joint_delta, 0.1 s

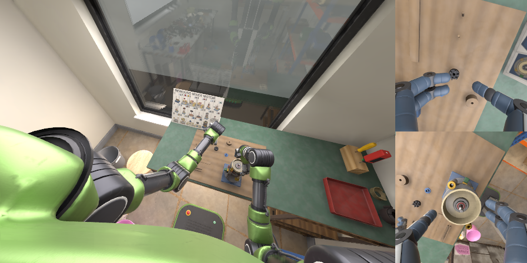R joints -12 -8 127 10 -83 164, 435 -127 227, -2 -3 -100, -87 -50 3, 90, tips 0 -54 145, 12 53 147, -12 53 146. L joints -20 20 73 -19 -59 -148, 621 53 109, -3 -1 -100, 99 13 -3, 35, tips 0 27 130, 12 -26 131, -12 -26 131. Torso joints 802. Base. Camera 102 21 947, 54 17 -82, 29 -96 0

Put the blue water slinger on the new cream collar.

R541548490551445437501t500499500i500501500m500500501 L500501498500500500499t500500500i500500500m500500500 B500500500
